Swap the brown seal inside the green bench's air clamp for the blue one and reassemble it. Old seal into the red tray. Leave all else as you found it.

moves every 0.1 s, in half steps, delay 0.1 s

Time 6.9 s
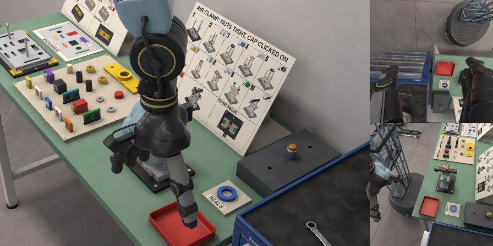C537 R494668427500600500441500581152t500408676i530590678m500590678r470590678e453491437

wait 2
R502500502 B499500500
R505500503 B497500500
R509500507 B495500500
R509498507 B494500500
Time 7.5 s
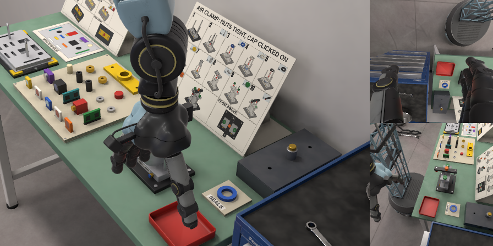C537 R494668427500600500441500581152t500408676i530590678m500590678r470590678e453491437

R512498511 B492500500
R514500512 B491500500
R516500512 B490500500
R518500514 B488500500
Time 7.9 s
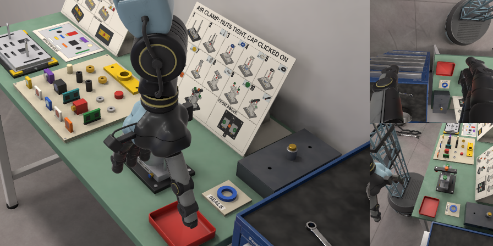C537 R494668427500600500441500581152t500408676i530590678m500590678r470590678e452491436

R520500515 B487500500
R521500517 B486500500
R523498517 B486500500
R525500519 B484500500
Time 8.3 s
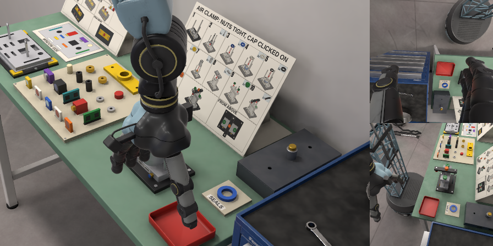C537 R494668427500600500441500581152t500408676i530590678m500590678r470590678e450492435

R525500519 B484500500
R525500521 B483500500
R527500521 B483500500
R529500522 B482500500
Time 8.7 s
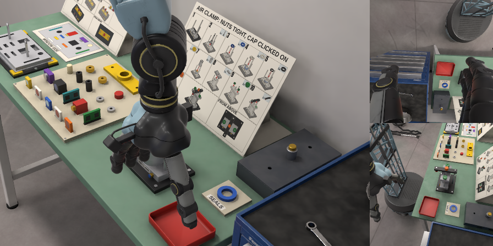C537 R494668427500600500441500581152t500408676i530590678m500590678r470590678e447493434

R527500521 B483500500
R527500523 B483500500
R527500521 B483500500
R527498521 B482500500
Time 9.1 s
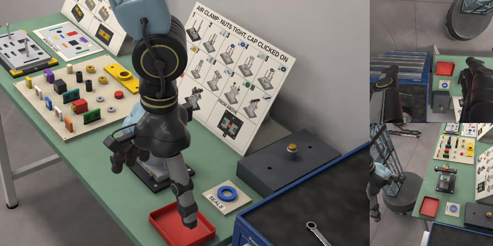C537 R494668427500600500441500581152t500408676i530590678m500590678r470590678e445494432

R525498519 B483500500
R525500519 B484500500
R525500519 B485500500
R525500519 B486500500
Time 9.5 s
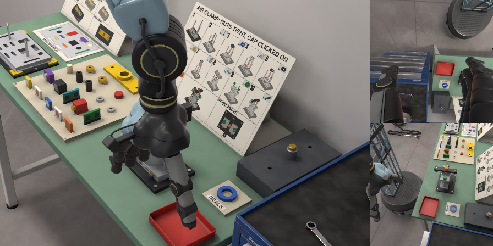C537 R494668427500600500441500581152t500408676i530590678m500590678r470590678e442495431

R520500515 B486500500
R518500514 B487500500
R516500514 B489500500
R516500512 B490500500
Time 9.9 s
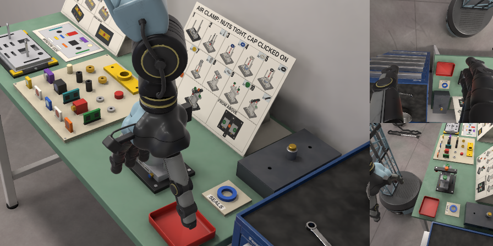C537 R493668427500600500441500581152t500408676i530590678m500590678r470590678e439496429

R514500512 B491500500
R509498509 B493500500
R507498507 B495500500
R509500505 B496500500
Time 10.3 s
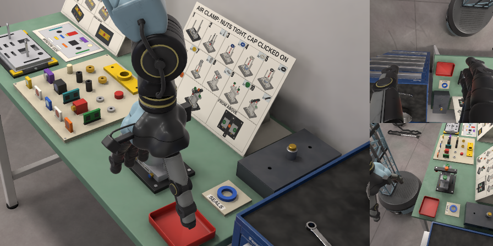C537 R493667427500600500441500581152t500408676i530590678m500590678r470590678e438497429

R506500503 B497500500
hold
hold
hold
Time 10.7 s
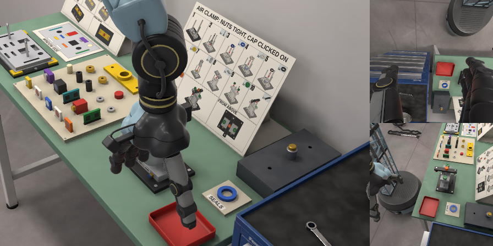C537 R493668427500600500441500581152t500408676i530590678m500590678r470590678e437497428

hold
hold
hold
Re496502501
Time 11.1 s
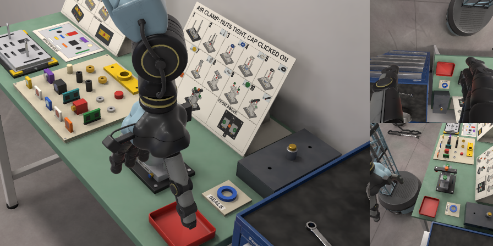C537 R493668427500600500441500581152t500408676i530590678m500590678r470590678e437497428

hold
Re492504501
Re490504499
Re488506500
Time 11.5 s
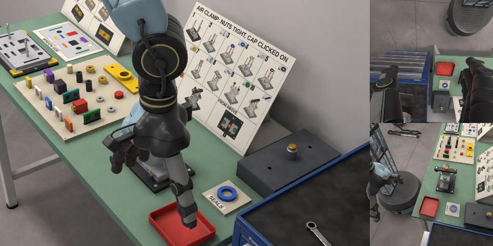C537 R493668427500600500441500581152t500408676i530590678m500590678r470590678e436498428

R500498500e488506502
R500498500e486506502
Re486508500
Re484508500
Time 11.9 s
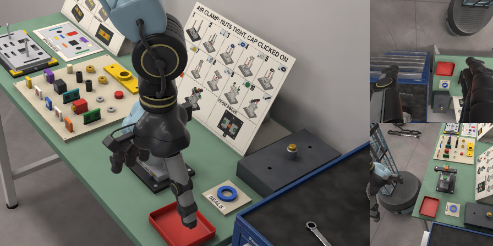C537 R494667427500600500441500581152t500408676i530590678m500590678r470590678e434499429

Re484510502
Re482512502
Re480512503
Re478514503
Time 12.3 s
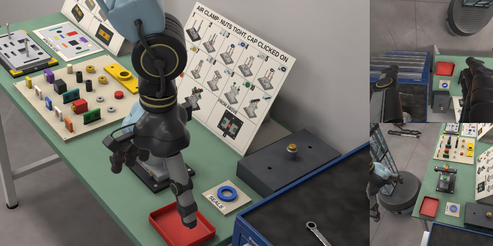C537 R493667427500600500441500581152t500408676i530590678m500590678r470590678e431501429

Re476514503
Re476516503
Re476516503
Re476518503
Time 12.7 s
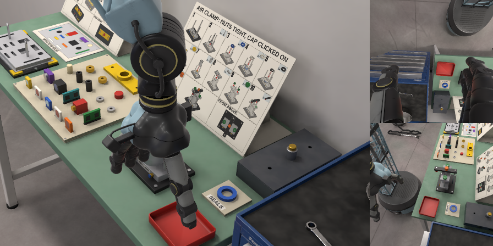C537 R493667427500600500441500581152t500408676i530590678m500590678r470590678e426504430

R500498500e476518503
Re476518505
Re476520505
Re476522505
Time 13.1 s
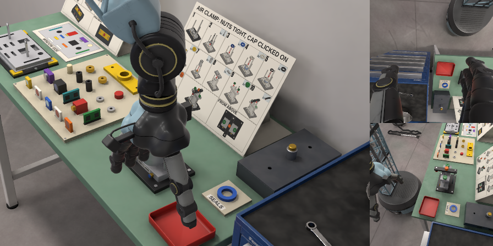C537 R493667427500600500441500581152t500408676i530590678m500590678r470590678e421508431

Re476522505
Re477522507
Re477522507
Re477524507
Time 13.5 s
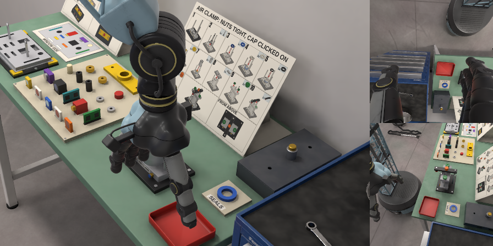C537 R493667427500600500441500581152t500408676i530590678m500590678r470590678e416512432

Re477524507
Re479524509
R500500500e479524509
Re479526507
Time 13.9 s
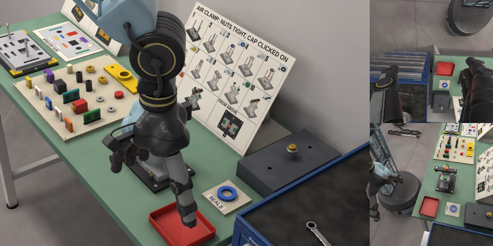C537 R493667427500600500441500581152t500408676i530590678m500590678r470590678e411517434

Re479526509
Re479526509
Re479526509
Re479526509
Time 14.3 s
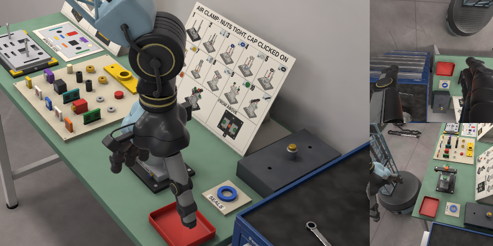C537 R493667427500600500441500581152t500408676i530590678m500590678r470590678e407522436

Re481528509
Re481528511
Re481528511
Re481528511
